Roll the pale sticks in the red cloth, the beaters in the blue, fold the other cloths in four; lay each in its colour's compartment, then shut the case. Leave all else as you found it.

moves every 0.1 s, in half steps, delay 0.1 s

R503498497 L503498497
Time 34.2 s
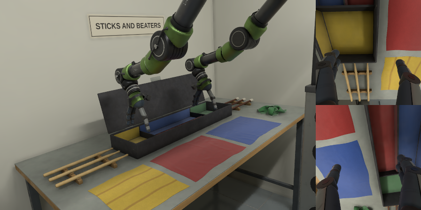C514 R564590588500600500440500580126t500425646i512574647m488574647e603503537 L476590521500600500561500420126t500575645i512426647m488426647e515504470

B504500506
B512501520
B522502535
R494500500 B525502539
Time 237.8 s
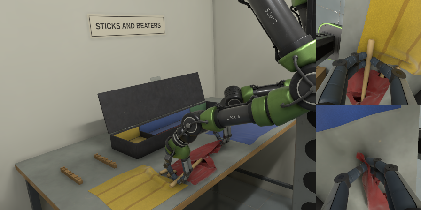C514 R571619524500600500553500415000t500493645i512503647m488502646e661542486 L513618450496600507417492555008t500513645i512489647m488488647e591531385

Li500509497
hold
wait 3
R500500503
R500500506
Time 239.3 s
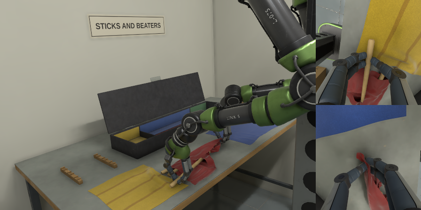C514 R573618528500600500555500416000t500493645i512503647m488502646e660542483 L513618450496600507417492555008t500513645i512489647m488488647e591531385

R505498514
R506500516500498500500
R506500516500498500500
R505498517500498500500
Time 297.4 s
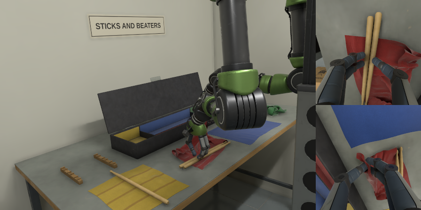C514 R564602554500600500555500416000t500493645i512503647m488502646e641546486 L538617493500600500434500575016t500518646i512484647m488484647e551544395

L515498484
L512500487
L509504489
L506508492
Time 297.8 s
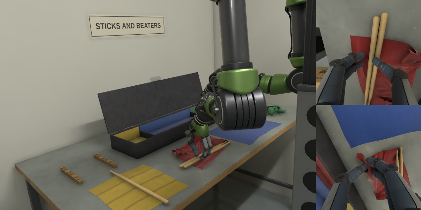C514 R564602554500600500555500416000t500493645i512503647m488502646e641546486 L540617490500600500434500575017t500518646i512484647m488484647e550543393

L506508492
L509506489
L512502487
L514500485
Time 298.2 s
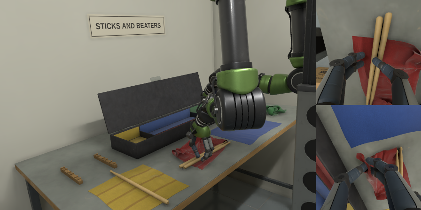C514 R564602554500600500555500416000t500493645i512503647m488502646e641546486 L541618489500600500434500575017t500518646i512484647m488484647e550543392

L515500484
L515500484
L514500485
L511496488
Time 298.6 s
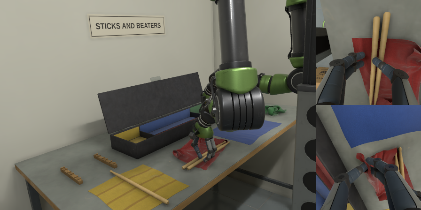C514 R564602554500600500555500416000t500493645i512503647m488502646e641546486 L544618487500600500434500575017t500518646i512484647m488484647e548543390

L507494493t500499500
L501492499
L497492505
L492494509
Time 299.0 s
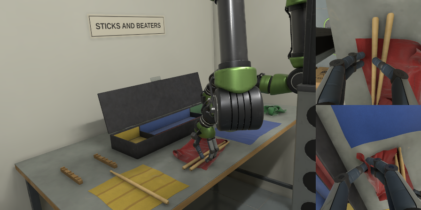C514 R564602554500600500555500416000t500493645i512503647m488502646e641546486 L545617486500600500434500575016t500517646i512484647m488484647e548542389

L488496513
L488498513t500501500
L488500513
L490500509
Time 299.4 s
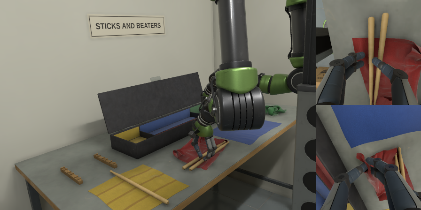C514 R564602554500600500555500416000t500493645i512503647m488502646e641546486 L543617488500600500434500575016t500517646i512484647m488484647e549543391

L493500507
L497498505
hold
hold
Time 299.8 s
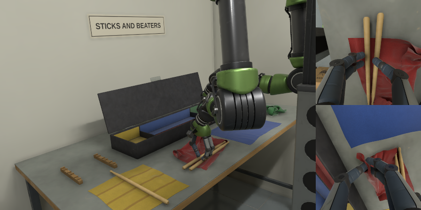C514 R564602554500600500555500416000t500493645i512503647m488502646e641546486 L541617489500600500434500575017t500518646i512484647m488484647e550543392

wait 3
L503500497501498499500
L506502495501492499500
L509504492500486500500
L509504492500484500500
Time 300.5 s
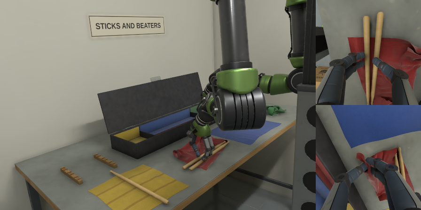C514 R564602554500600500555500416000t500493645i512503647m488502646e641546486 L542617489500600500433500574017t500518646i512484647m488484647e550543392

L507506493500486500500
L504508496
L503510497
L501510499
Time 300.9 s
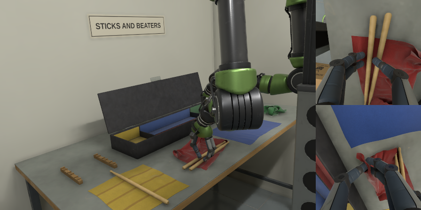C514 R564602554500600500555500416000t500493645i512503647m488502646e641546486 L543618488500600500427500568017t500518646i512484647m488484647e549543392

L501510499
L501510499
L501508499
L501508499
